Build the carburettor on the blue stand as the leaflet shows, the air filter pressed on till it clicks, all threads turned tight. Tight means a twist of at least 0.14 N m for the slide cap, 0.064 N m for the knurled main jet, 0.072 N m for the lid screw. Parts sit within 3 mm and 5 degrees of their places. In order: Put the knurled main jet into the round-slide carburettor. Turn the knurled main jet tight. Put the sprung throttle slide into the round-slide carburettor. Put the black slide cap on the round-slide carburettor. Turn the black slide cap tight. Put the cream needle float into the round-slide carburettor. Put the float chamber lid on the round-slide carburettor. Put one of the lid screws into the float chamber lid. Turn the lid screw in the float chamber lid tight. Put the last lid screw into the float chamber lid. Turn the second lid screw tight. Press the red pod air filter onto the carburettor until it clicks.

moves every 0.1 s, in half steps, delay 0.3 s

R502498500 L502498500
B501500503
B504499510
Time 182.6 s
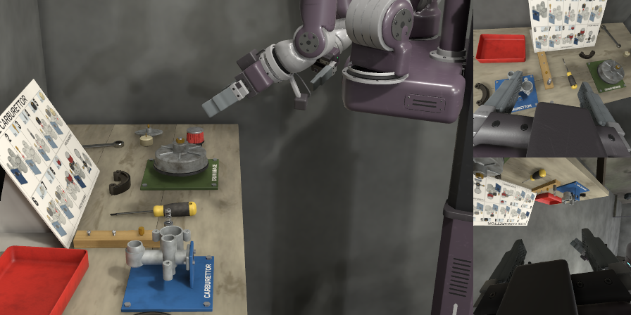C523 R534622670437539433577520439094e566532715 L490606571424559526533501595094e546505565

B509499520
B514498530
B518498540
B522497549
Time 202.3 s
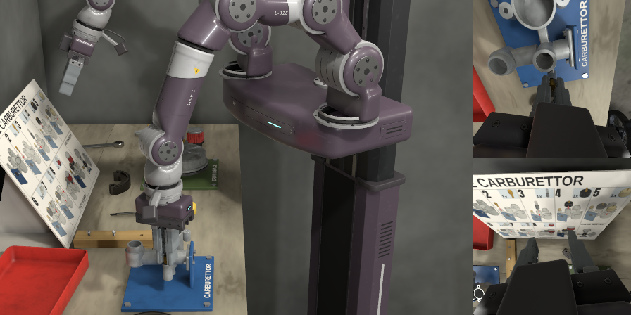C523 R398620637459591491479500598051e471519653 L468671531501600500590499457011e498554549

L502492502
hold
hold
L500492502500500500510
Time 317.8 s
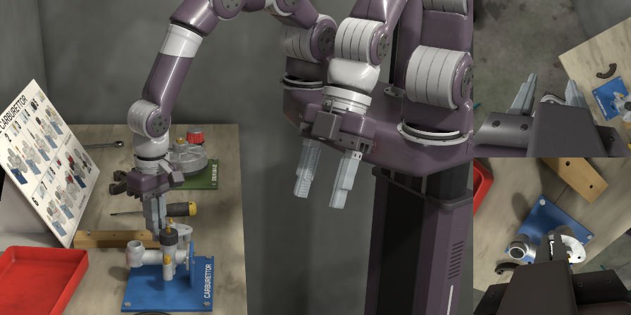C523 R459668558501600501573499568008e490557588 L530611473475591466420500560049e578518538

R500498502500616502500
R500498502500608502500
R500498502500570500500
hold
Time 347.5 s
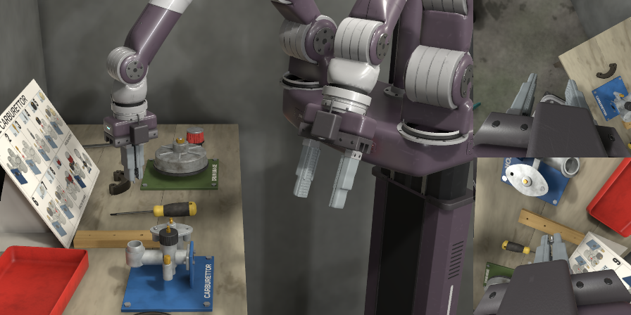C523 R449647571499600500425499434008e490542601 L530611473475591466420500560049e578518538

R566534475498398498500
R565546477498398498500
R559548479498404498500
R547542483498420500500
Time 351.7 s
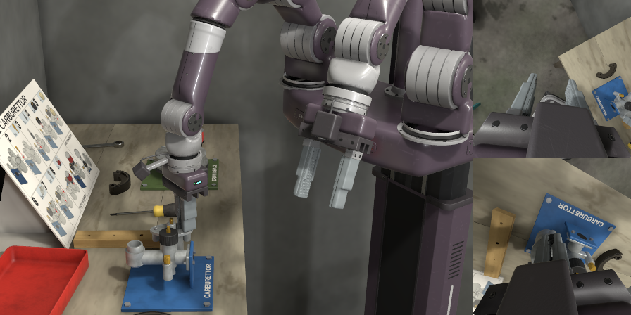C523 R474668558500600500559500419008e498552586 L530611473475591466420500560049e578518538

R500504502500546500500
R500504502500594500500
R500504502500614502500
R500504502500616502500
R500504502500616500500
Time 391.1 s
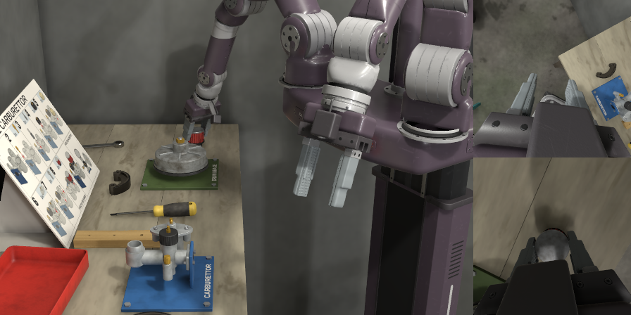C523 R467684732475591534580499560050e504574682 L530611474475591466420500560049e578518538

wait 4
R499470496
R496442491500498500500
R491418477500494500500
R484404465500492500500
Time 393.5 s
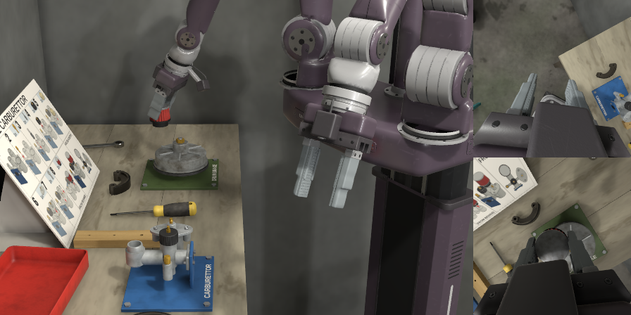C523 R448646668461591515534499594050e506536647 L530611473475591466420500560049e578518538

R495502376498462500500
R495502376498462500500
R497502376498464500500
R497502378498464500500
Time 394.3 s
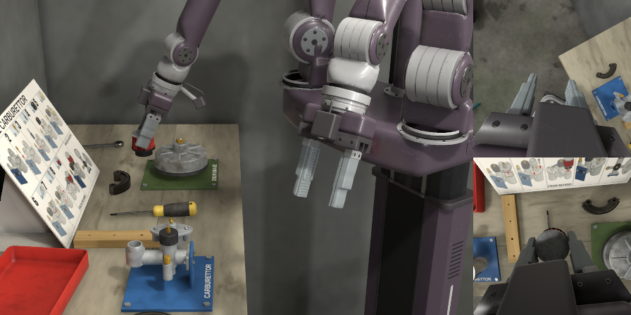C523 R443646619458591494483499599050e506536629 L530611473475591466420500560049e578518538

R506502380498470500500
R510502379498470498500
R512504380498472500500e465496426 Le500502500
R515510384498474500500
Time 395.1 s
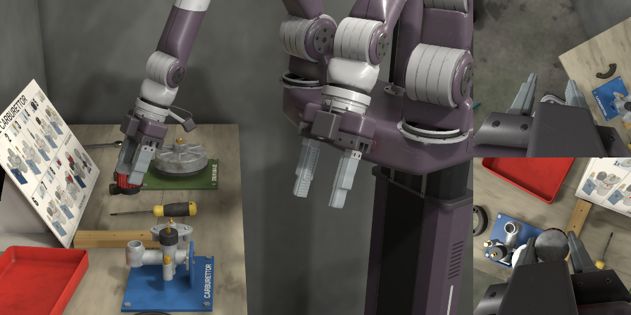C523 R444647569465591477444499583050e496537604 L530611473475591466420500560049e578518538

R519528428498486498500
R516520451498490498500
R509512475
R505504493498496500500
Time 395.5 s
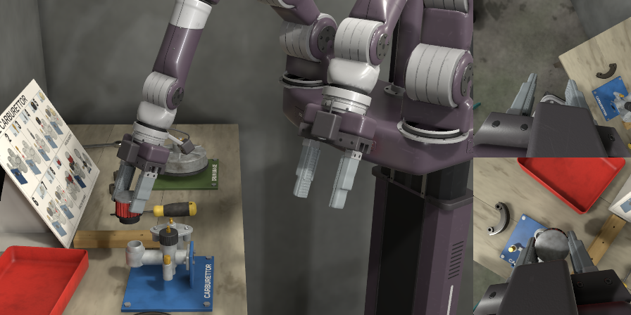C523 R447653548469591472432499573050e493543591 L530611473475591466420500560049e578518538

hold
R502498502
hold
hold
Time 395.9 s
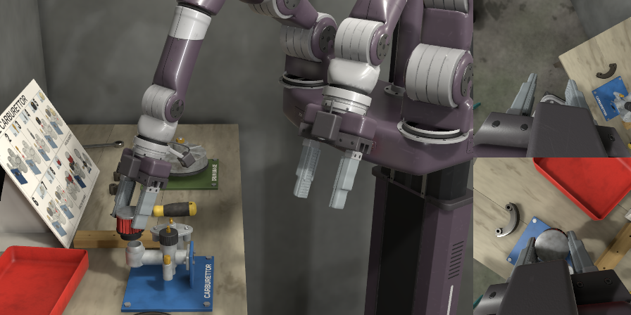C523 R448656541470591470428500570050e493546586 L530611473475591466420500560049e578518538

hold
hold
hold
R501496504
hold
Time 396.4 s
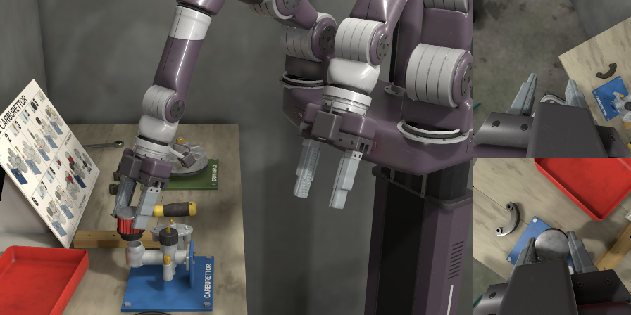C523 R448656541470591470428500570050e493546586 L530611473475591466420500560049e578518538

hold
hold
R504504507
R507508511
R508514510
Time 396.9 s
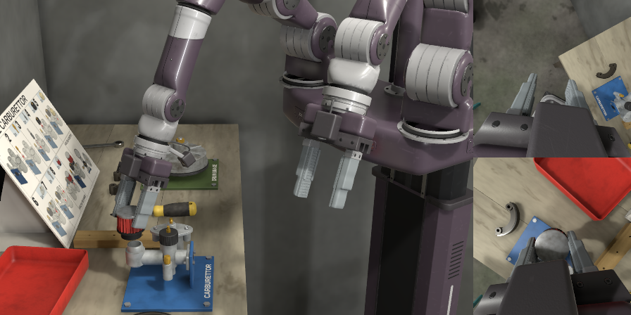C523 R448656541470591470428499570050e493546586 L530611473475591466420500560049e578518538

R506514507
R503512505
R501510504
R500508502
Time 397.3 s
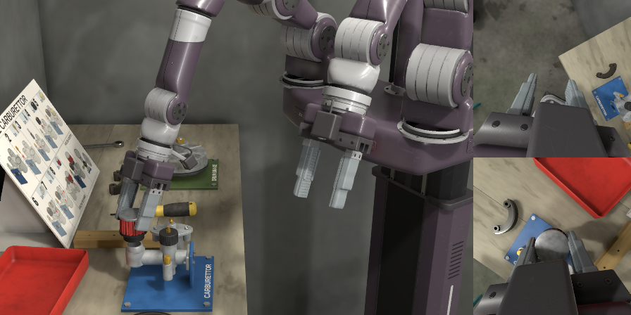C523 R449658542471591470428500570050e492546586 L530611473475591466420500560049e578518538

R502508502
R502506502
R502504502
R502504502
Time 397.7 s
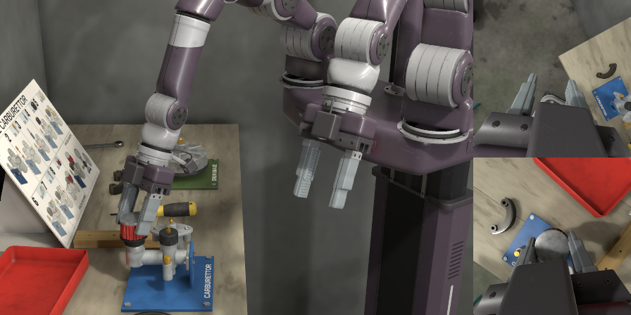C523 R449660543471591470428500569050e492548585 L530611473475591466420500560049e578518538

R502506502
R500508502
R500508502
R500506502
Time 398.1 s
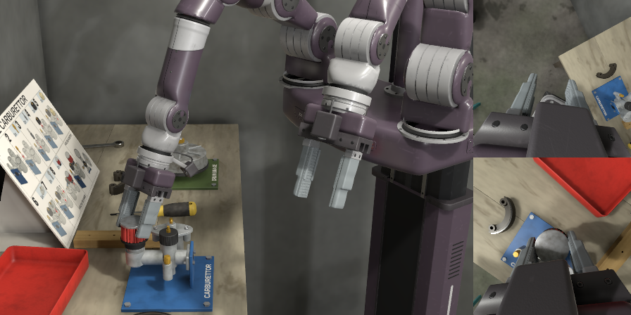C523 R449662543470591470428500569050e491549585 L530611473475591466420500560049e578518538

R500508502
R500510502
R500512502
R500516500
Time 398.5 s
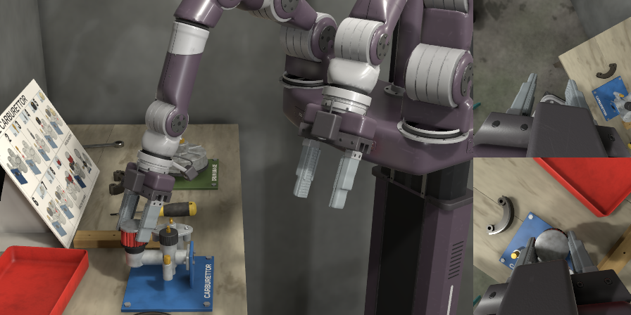C523 R449664542470591470428500569050e491551585 L530611473475591466420500560049e578518538

R500520500
R498522500
R498524498
hold
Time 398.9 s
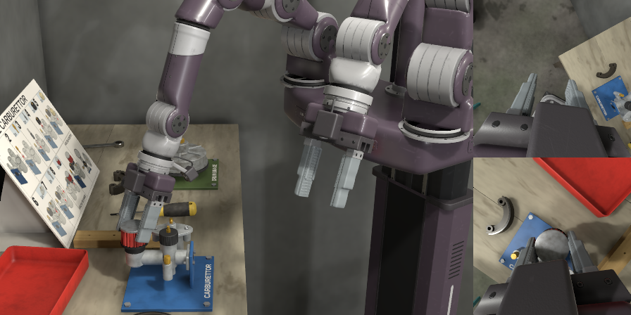C523 R449664542470590470428499569050e490552584 L531611473475591466420500560049e578518538

hold
hold
R498518500
R500512502
R500506502
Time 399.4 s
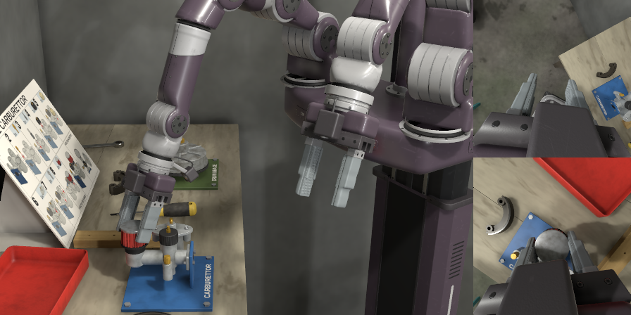C523 R449664542470590470428499570050e490552584 L531611473474591466420500560049e578518538

R503500503
R503496503
R503494503
hold
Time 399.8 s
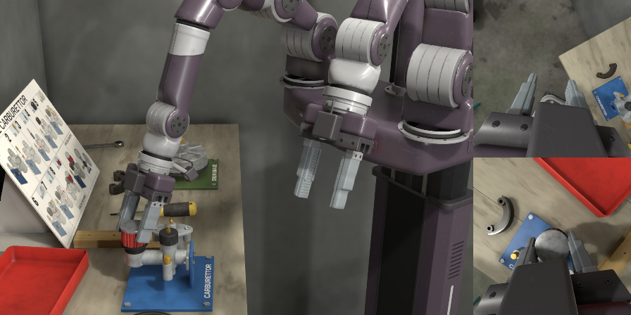C523 R449664542470590470428499570050e491552584 L530611473475591466420500560049e578518538

hold
R503494503500500500518
hold
hold
hold
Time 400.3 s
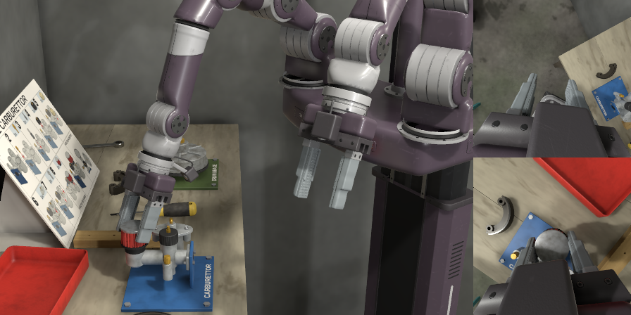C523 R449664542470590470428499570050e491551584 L530611473475591466420500560049e579518538

R500486500
R500464500
R500444502
R504432507502502498503
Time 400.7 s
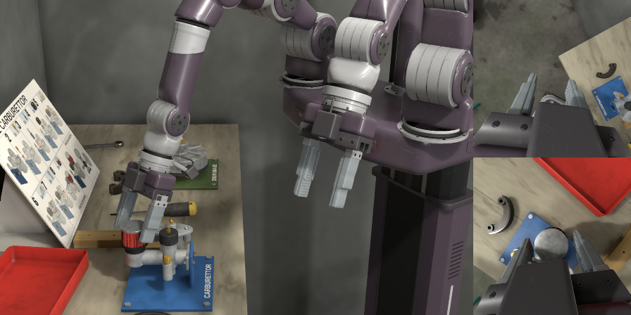C523 R449663543470590470428500570068e491551585 L530611473475591466420500560049e578518538

R504424518503504495509
R504416528505504495500
R505424532505504495503
R504442528505504495500
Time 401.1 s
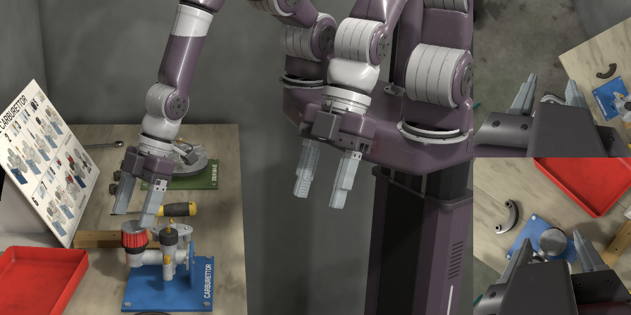C523 R450653543470591470428500570071e494543588 L530611473475591466420500560049e578518538

R502464518
R502484510
hold
hold
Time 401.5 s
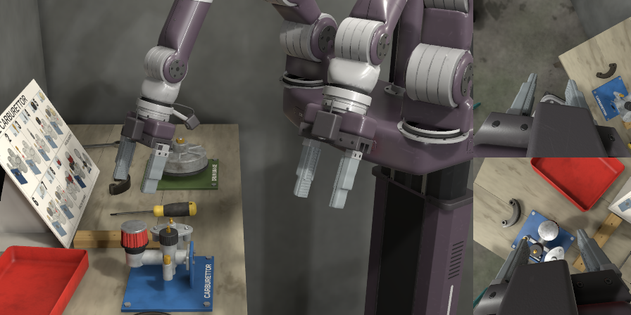C523 R451638548473592473430500572080e499532595 L530611473475591466420500560049e578518538

hold
hold
hold
hold
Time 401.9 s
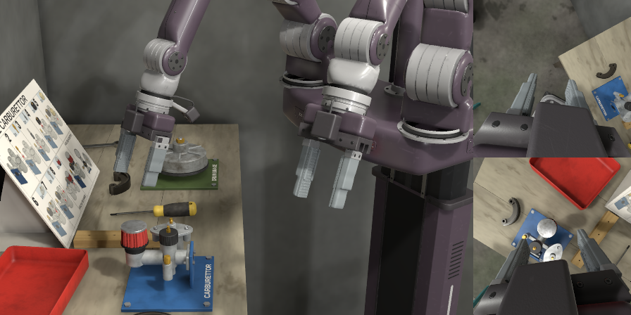C523 R451636549473593474431500572080e499531596 L530611473475591466420500560049e578518538

hold
hold
hold
hold
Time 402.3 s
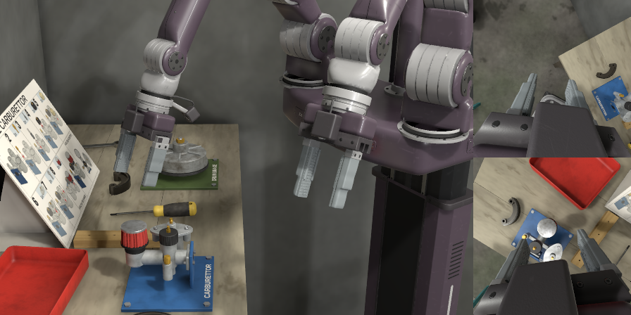C523 R451636549473593474431500572080e499531596 L530611473475591466420500560049e578518538

hold
hold
hold
hold
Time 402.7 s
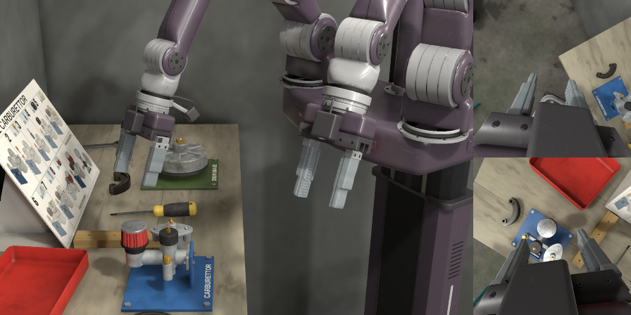C523 R451636549473593474431500572080e499531596 L530611473475591466420500560049e578518538

done
